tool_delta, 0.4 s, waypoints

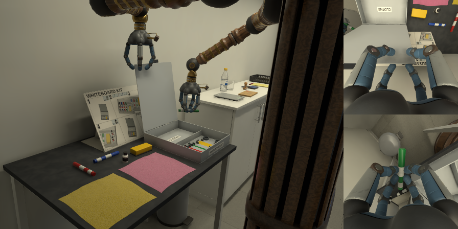R 131 448 1574, -2 100 2, -50 0 -86, 21, tips 0 -20 178, 22 2 178, 2 20 178, -19 -2 178. L -157 165 1337, 1 100 -1, 15 -1 -99, 50, tips 0 35 179, 34 0 179, 0 -35 179, -35 0 179. Base. Camera 560, 2 30 95, 100 -6 0

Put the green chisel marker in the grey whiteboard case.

R564505498500500465485t500506498i491494496m494489494r508507496 L492492502502498501499t500500500i500500500m500499500r499500500 B500500500
